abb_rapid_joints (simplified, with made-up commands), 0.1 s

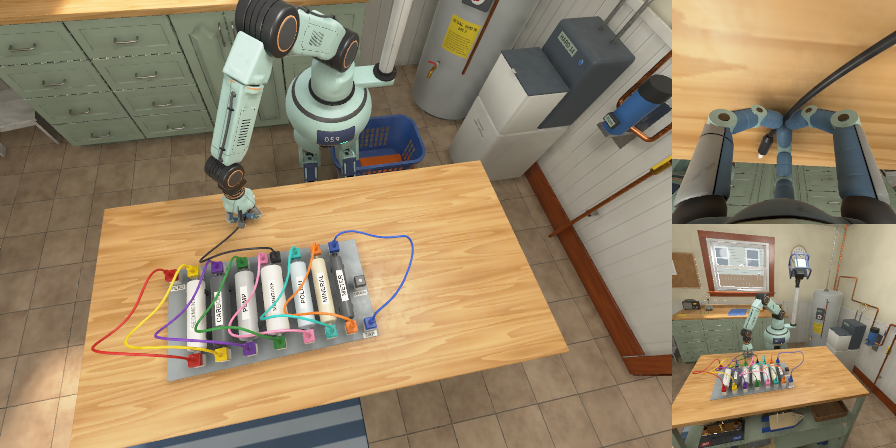R joints 43 43 99 7 34 68, 367 -354 8, 0 1 -100, -44 -90 0, 4, tips 0 -10 133, 8 6 132, -9 6 134. Torso joints 304. Base. Camera 884 -197 937, -42 12 -90, 19 98 4
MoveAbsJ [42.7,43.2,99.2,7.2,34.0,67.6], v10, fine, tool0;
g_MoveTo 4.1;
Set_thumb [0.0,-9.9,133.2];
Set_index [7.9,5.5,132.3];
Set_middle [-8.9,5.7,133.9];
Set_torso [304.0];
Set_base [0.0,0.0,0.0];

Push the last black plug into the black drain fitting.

MoveAbsJ [42.8,43.4,99.3,7.3,33.8,67.5], v30, fine, tool0;
g_MoveTo 0.0;
Set_thumb [0.0,-2.4,128.3];
Set_index [-0.4,-0.2,126.3];
Set_middle [0.6,-0.5,126.6];
